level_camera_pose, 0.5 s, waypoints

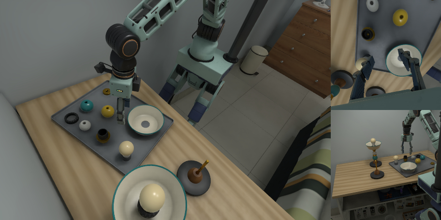R -71 511 411, -1 100 0, 8 0 100, 75. Camera 667, 13 75 65, 99 -17 0
R482628353499600500508500600075

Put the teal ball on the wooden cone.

R439640379498600500504500600075
